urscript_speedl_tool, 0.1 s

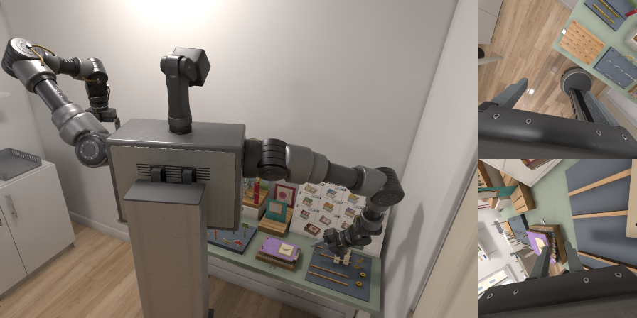R 360 922 991, -68 67 31, 61 75 -27, 30. L -558 506 1194, 0 100 0, 100 0 -8, 110. Base. Camera 1797, 1 45 89, 100 -3 0

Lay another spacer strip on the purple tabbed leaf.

speedl(in_tool([0.088, 0.104, -0.057, -1.03, -0.02, -0.04]), a=5) # right
rq_move(186) # right
speedl(in_tool([0.000, 0.000, 0.000, 0.00, 0.00, 0.00]), a=5) # left
rq_move(0) # left
set_base([0.000, 0.000, 0.00])
